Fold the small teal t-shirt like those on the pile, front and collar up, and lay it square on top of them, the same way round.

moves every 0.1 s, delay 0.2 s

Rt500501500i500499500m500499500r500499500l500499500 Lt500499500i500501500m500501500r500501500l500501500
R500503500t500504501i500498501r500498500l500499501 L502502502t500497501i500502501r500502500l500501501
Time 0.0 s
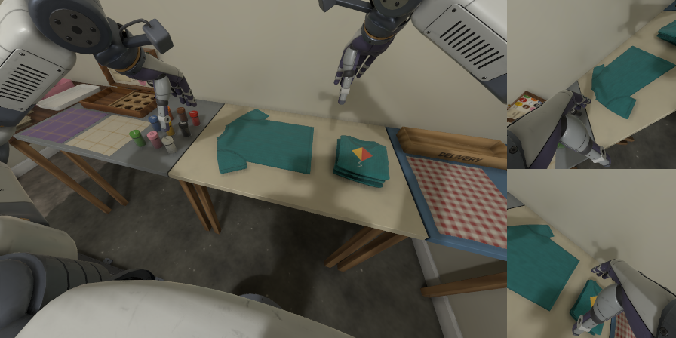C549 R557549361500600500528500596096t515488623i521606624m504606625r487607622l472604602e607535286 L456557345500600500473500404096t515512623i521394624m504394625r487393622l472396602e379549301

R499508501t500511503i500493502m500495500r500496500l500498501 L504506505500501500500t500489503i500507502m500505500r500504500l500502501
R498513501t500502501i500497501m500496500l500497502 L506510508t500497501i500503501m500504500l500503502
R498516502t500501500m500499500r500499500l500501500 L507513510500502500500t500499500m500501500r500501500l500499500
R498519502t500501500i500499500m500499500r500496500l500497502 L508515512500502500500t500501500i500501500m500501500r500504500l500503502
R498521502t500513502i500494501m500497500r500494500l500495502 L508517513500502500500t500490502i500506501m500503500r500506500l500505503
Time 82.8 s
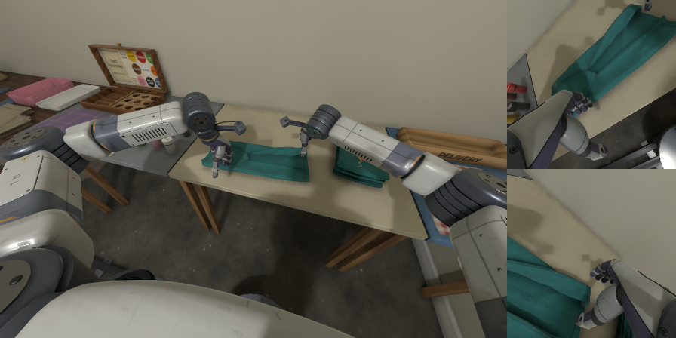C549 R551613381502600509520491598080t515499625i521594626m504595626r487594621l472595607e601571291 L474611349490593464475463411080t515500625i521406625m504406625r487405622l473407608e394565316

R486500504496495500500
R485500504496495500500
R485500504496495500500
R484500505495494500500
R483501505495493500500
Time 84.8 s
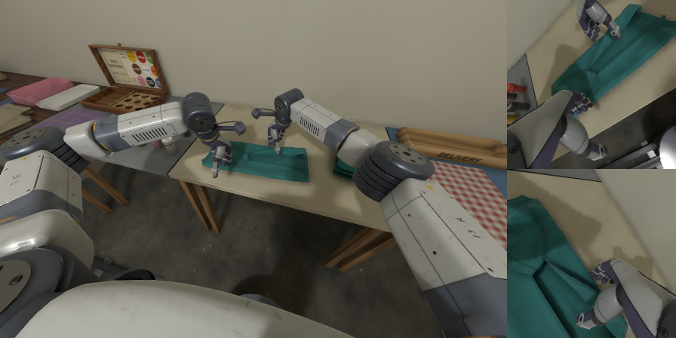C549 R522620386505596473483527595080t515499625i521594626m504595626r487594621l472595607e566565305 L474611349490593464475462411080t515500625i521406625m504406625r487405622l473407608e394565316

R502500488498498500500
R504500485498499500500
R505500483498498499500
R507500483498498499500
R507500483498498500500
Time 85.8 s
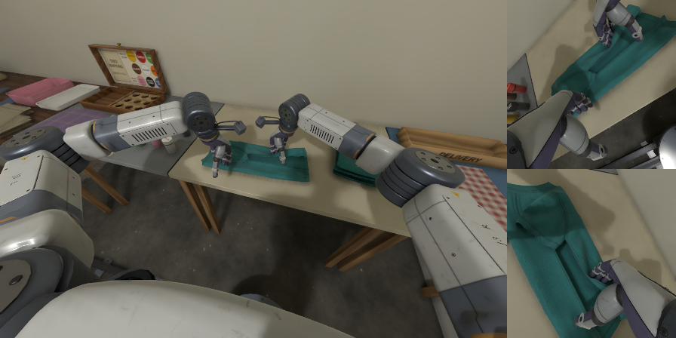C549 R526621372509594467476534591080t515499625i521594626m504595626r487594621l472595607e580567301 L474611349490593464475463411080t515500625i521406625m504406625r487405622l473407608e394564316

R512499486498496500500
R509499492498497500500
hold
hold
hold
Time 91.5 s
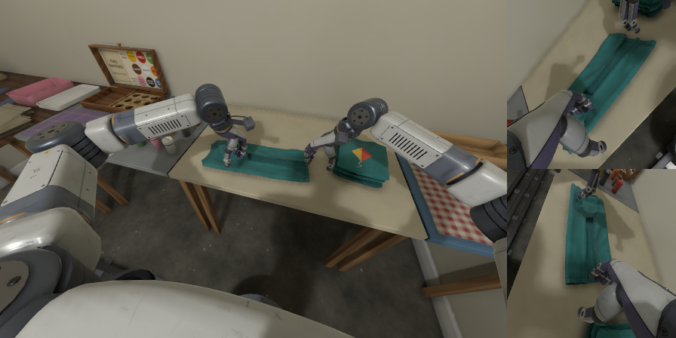C549 R560613355516597484428523565060t515512625i521586626m504588625r487589621l472590609e615569281 L485608357486596474451471418067t515493625i521412626m504410625r487410621l472408608e402565322

R494500499503489504500t500498500i500498500m500496500r500496500l500497500 L521497511504513498500t499500500i500502500m500503500r500503500l500503500
R494501499503489503500t500504500m500499500 L522498511504513498500t500494500i500502500m500502500
R494500499503489503500t500503500i500496500m500496500r500497500l500497500 L523498511504513497500t500499500i500503500m500504500r500503500l500502500
R493500499502489504500t500508499i500496500 L523499511504513497500t500495500m500501500
R493500499502489504500t500501500m500496500r500497500l500497500 L525499511503514497500t500501500i500503500m500503500r500503500l500502500
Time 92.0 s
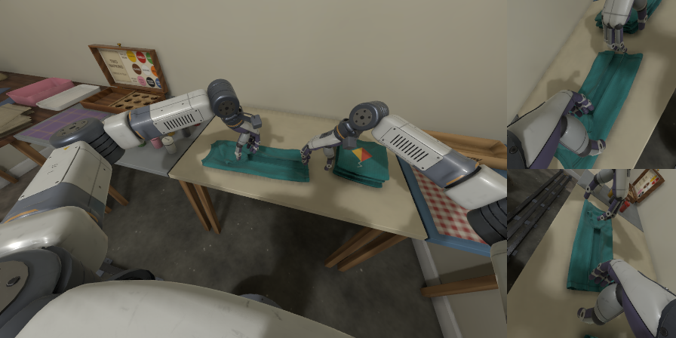C549 R557613355512599492416515552058t515511625i521584626m504584625r487584621l472586609e615572280 L496606363485598484433478429061t515490624i521414626m504413626r487414621l472413609e409566326

R493502500502490504500t500505500i500497500 L526500512502514497500t500496500i500501500m500501500e518499508
R493503500501490504500t500511498i500494499m500496499r500496500l500497500 L527501512502515496500t500501500i500502500m500504500r500502500l500502500
R492504500501491504500t500502500i500498500m500499500e496503503 L527502512502514496500t500495500i500502500m500501500
R491505500501491504500t500506499i500495500m500496500r500496500l500497500 L528503511501514496500t499500500i500503500m500503500r500502500l500503500
R493506500501491503500t500495501i500500501r500498500 L529503511501514496500t500495500r500502500l500502500
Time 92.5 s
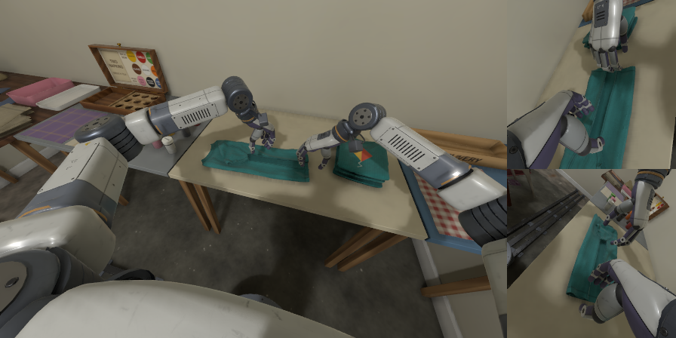C549 R553614355507600497407507536044t515520624i521578625m504580625r487580621l472582609e613574281 L509605369488599492416485447054t515486624i521417626m504417626r488417621l473415609e418566330

R494506500501491503500t500498500i500498500m500496500r500497500l500496500 L529504511501515496500t500500499i500503500m500504500r500503500l500503500
R495506500501491504500t500501500i500498500m500499500 L528504511501514497500t500495500m500501500
R496505500501491504500t500499500i500499499m500498500 L527504510502514497500t500501500i500502500m500503500r500503500l500502500
R498505500t500499500m500499500 L527504509502513496500t500497500i500502500m500501500
R499505500501497501500 L526506508501513496500t500501500i500501500r500502500l500502500
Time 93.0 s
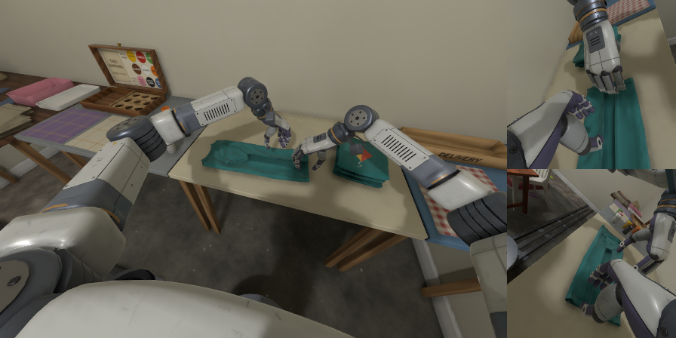C549 R550616355501600499402501520039t515520624i521574626m504575625r488575621l472577609e611577282 L524607375492600495405491470047t515483624i521421626m504421626r488421622l473419609e432569334

R499505500 L523506508501513497500t500496500i500503500m500501500
R500504501 L522506507501512497500t500501500i500501500r500502500l500502500
R500504501500500501500 L520506506502511497500t500496499i500503499m500502499
R499504500 L518507504501511497500t500501500i500501500m500502500
R499503500 L516507504501509498500
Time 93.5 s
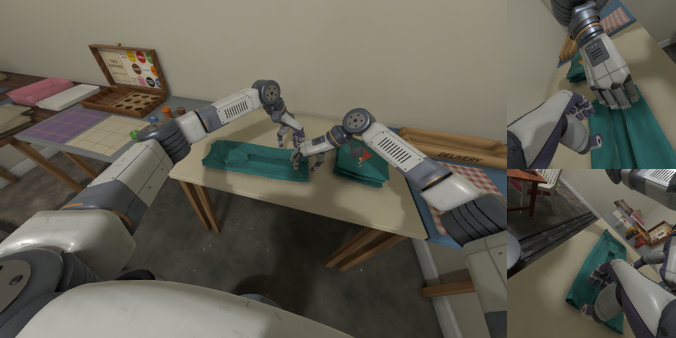C549 R549619355498600501401498515039t515520624i521574625m504574625r488575621l472576609e610579283 L536610379497600499400497492042t515480624i521424626m504423626r488423622l473421609e447571335

R500503500 L515509503501507499500
R500504500500499500500 L513512503501505499500
R500504500 L511514502500504499500
R500503500 L510515502500504499500
R500502500 L510515502500504499500
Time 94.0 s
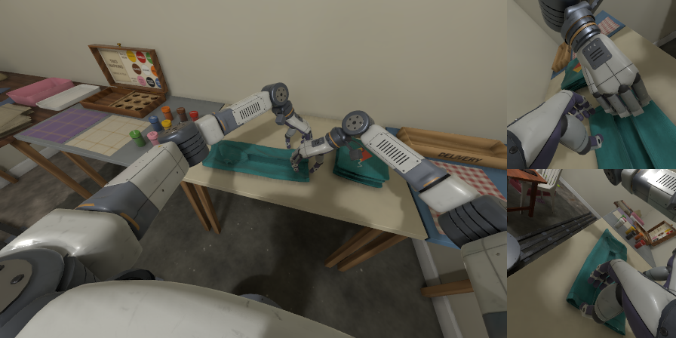C549 R549621355497600500401497514039t515520624i521574625m504574625r488575621l472576609e609580282 L545614381501600500400501507041t515481624i521425626m504425626r488424622l472422609e458573334

R500502500 L508513501500503499500
R500502500 L506511501500502499500
L504507500
hold
L500500500
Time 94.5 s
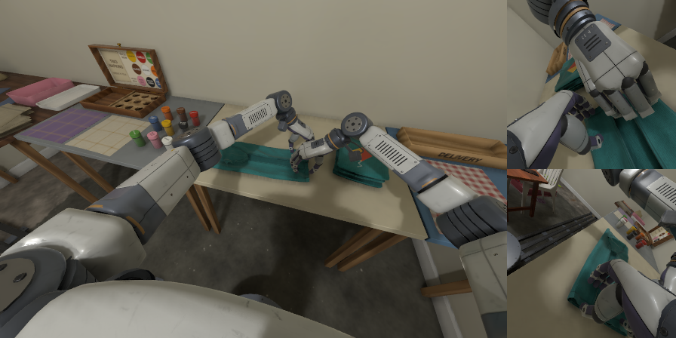C549 R549622355497600500401497514039t515520624i521574625m504574625r488575621l472576609e609580282 L549621382502600500401502513041t515481624i521425626m504425626r488424622l472422609e466575332

hold
hold
R500502500500500501500 L500502500
R500504500 L500503500
R501506500500500501500 L500505500
R500506500500500501500 L501506500
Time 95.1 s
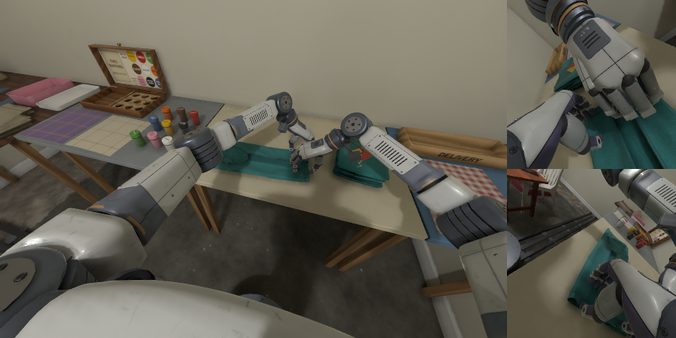C549 R548622355497600501401497514039t515520624i521574625m504574625r488575621l472576609e609581282 L550622382503600500401503513041t515481624i521425626m504425626r488424622l472422609e467575332

R500506500 L501507500
R500505500 L500505500
L500503500
Rt500503500r500495500l500496500
Rt500507499i500498500m500498500
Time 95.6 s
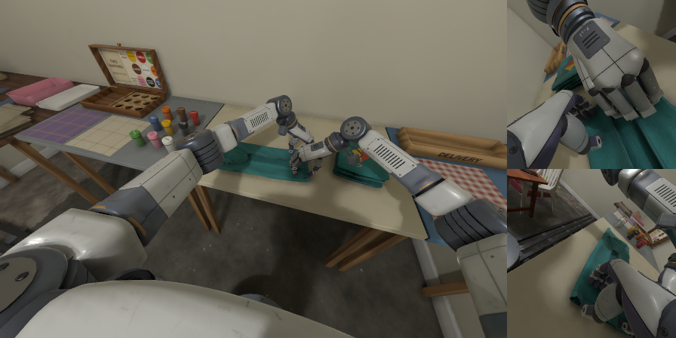C549 R549625355496600500401496514039t515520624i521574625m504574625r488575621l472576609e609582282 L550625382503600500401503513041t515481624i521425626m504425626r488424622l472422609e467577331

Rt500508499i500497500l500496500
Rm500498500r500498500
Rt500501500m500498500r500498500l500497500
R500501500t500498500r500497500
R500503500t500498501l500498500 L500502500
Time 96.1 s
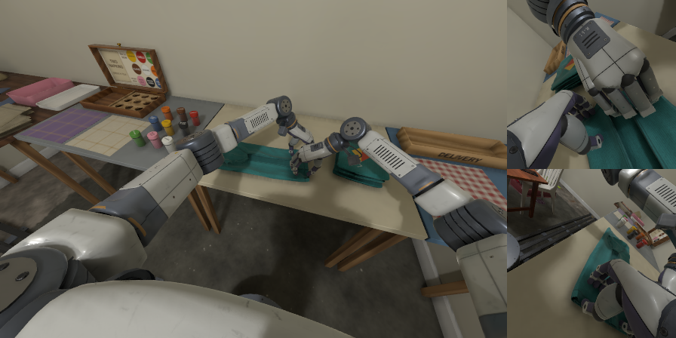C549 R549625355496600500401496514029t515527623i521571625m504572625r488569621l472571609e609583282 L550625382503600500401503513041t515481624i521425626m504425626r488424622l472422609e467577331

R500504500 L500503500
R500504500t500499500l500499500 L500504500
R500504500t500499500r500499500l500499500 L500503500
R500504500 L500504500
R500504500l500499500 L500504500
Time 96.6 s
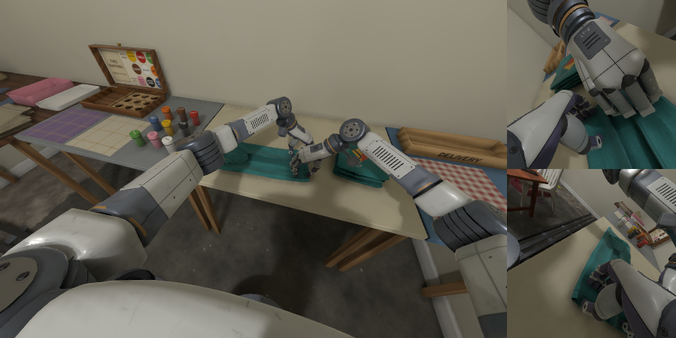C549 R549626355496600500401496514030t515525624i521571625m504571625r488567621l472569609e609583282 L550626382503600500401503513041t515481624i521425626m504425626r488424622l472422609e468577331

R500504500
hold
R500505500 L500504501i501500500
Rt500498500l500501500 Lt501497500i500503500m500501500r500507500l500507500
R500504500t500497501i500501501m500501501r500503500l500504500 Lt501491499i500505499m500503499
Rt500496501i500502501m500502501r500507500l500507500 Lt501486498i500508499m500504499
Rm500503500r500507500l500507500 Lm500504499r500503500l500503500
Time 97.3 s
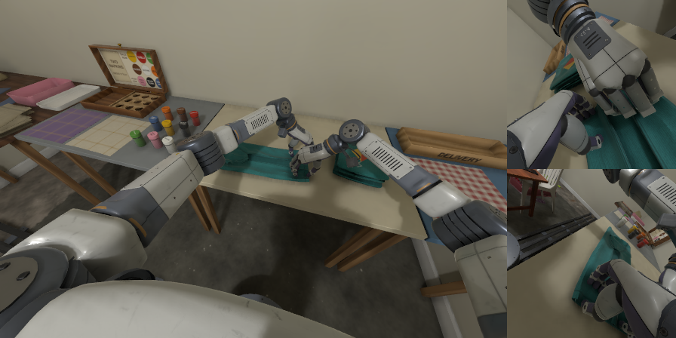C548 R549627356496600501401496514031t515525624i521571625m504571625r488566621l472568609e609584282 L550627382503600500401503513041t515481624i521426626m504425625r488426622l472424609e468578331

Ri500500499m500501500r500503500l500503500 Lt501491498i500506499m500504500r500503500l500503500
Ri500499500 L499504501t500497499m500503500r500504500l500504500
Rt501501500i500498500m500499500r500494500l500493500 Lt500499500i500503500
Rt501506499i500496499m500498499 L499504501t500502501i500501500r500502500l500503500
Rt501510498i500494499m500497499 Lt500503501r500502500
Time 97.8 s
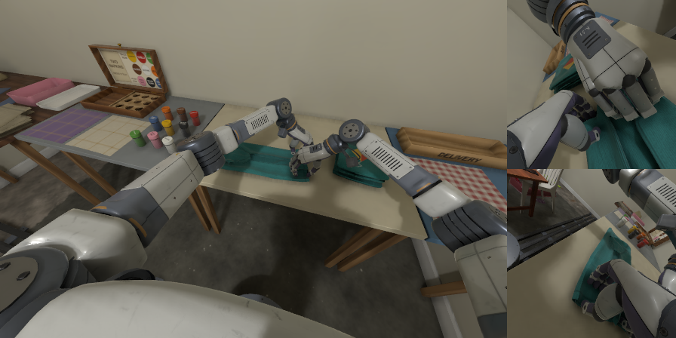C548 R548627356496600501401496514032t515524624i521572625m504572625r488572621l472575609e609583282 L550627382503600500401503513020t516468622i521434624m504431624r488434622l472432609e468578331

Lt500503501
R500504501t501512497i500494499m500497499r500499500 Lt500503501i500500501m500500501
R500504501i500495499m500497500r500498500l500498500 Lt500504501i500499501r500498500l500498500
Rt501504499 L499505501t500505501i500498501r500495500l500495500
Rt500498501i500499500r500497500l501497500 L499505501i500497500r500495500l500495500
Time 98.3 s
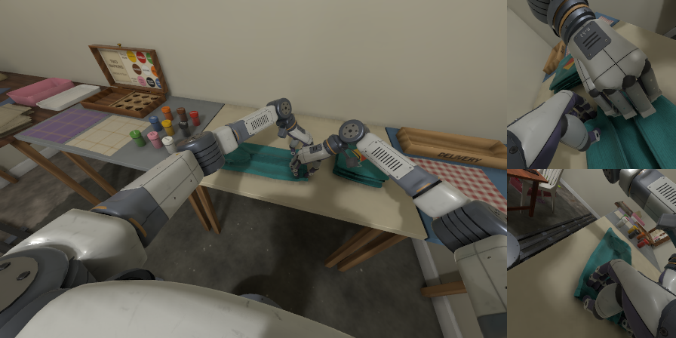C548 R548627356496600501401496513017t515535622i521565624m504569624r488567621l472568609e608584282 L550627382503600500401503513022t515470623i521434624m504432624r488437622l472434609e468578331

R502504500t500495503i500500501 Lt499504501
Rt499494502i500501501m500500501 Lt499504501
Rt499495502r500498500l500498500 L499504501i500497501
R501505500m500499501r500498500 Lt500504501m499499500
Rt500496501 Lt500499500i500499500m499500500r500505500l500505500
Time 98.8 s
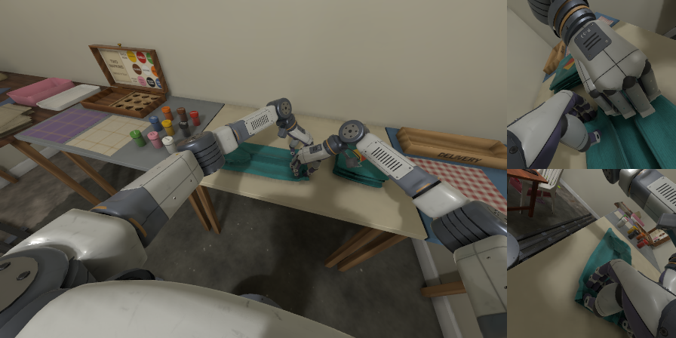C548 R548627356495600501401495513014t516536622i521563625m504567624r488563621l473565609e609584282 L550627382503600500401503513026t515473624i521433625m504432625r488431622l472429609e468578331

Rt500494501i500502500m500500501r500502500l500502500 Lt501492499i500503500m500502500
Rt500493502i500503501r500505500l500505500 Lt501486497i500505499m501504499
Rt500493502m500501500r500506500l500506500 Lt501486496i500506499
Rm500499500r500502500l500502500 Lt501487496i500507498m500505499r500502500l500502500
R502505500t499494501 Lt501493498i500505499r500502500
Rt500499500i500499500r500494500l500494500 L499505502t501492498i500506499m500504500r500502500l500502500
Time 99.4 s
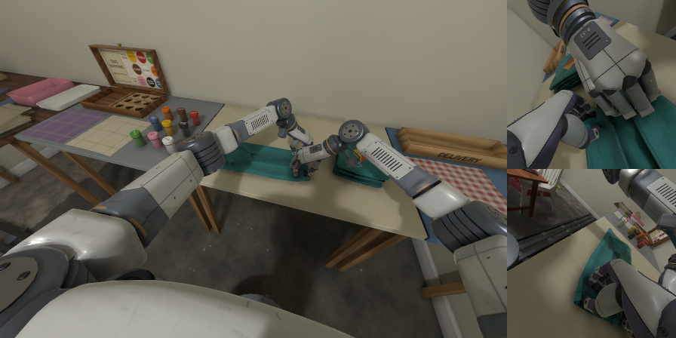C548 R548627356495600501401495513018t515533623i521565625m504566625r488566621l473568609e609584282 L550627382503600500401503513013t516463622i521435624m504435624r488436622l472434609e468578331

Rt500505499i500497499 Lt501494498r500502500l500502500
Rt501510497i500494498m500498499 Lt500495499r500503500l500503500
Rt501512497i500494498m500497499 Lt500499500i500504500
R501504501t502515495i500492498m500496499 Lr500502500
R501504501t501512495i500493498m500496499 L499505501m500502500l501501500
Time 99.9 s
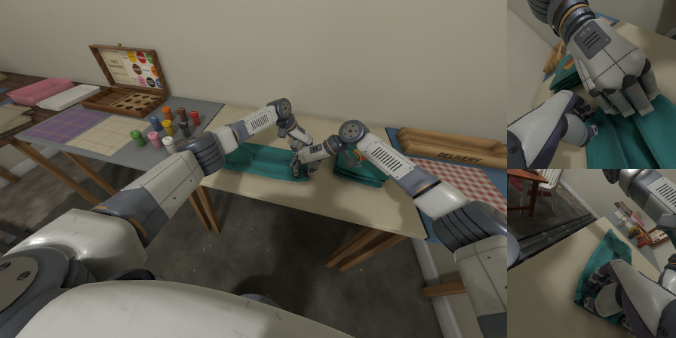C548 R548627356495600501401495513012t515536622i521562624m504565625r488561621l473563609e609584282 L550627382503600500401503513005t516459621i521438624m504438624r488439622l472437609e468578331

Rt501509496r500498500l500498500 L499505501t500499500i500503499r500502500l500502500
R501505501t500506498i500494499 Lt500501501i500502500m500501500
Rt500503499i500496499m500499500 Lt500502501i500501500l500501500
Rt500502500i499497500r500498500l500499500 Lt499503501i500500501
Rt500503499i499496499m500498500l500499500 Lt500499500i500502499m500501500r500501500l500501500
hold
Rt501510496i500493498m500497500l500499500 L499505502t500493498i500504498m500503499
